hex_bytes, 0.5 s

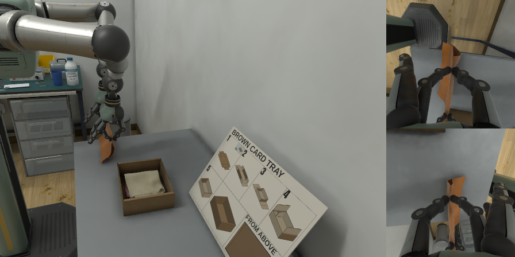R -296 562 980, -7 100 -3, -91 -7 -41, 0, tips 0 -12 145, 23 87 141, 0 6 147, -23 77 145. L -372 562 1150, -7 100 -3, 91 7 41, 0, tips 0 11 145, 23 -84 143, 0 -5 147, -23 -89 140. Base. Camera 670, 3 45 89, 100 -8 0

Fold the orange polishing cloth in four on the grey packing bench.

8056229086FD801801FFF8008008008008008008008008008008008007FB9E790C90E7F6801FF6800800800800800800800800800800800800800800800
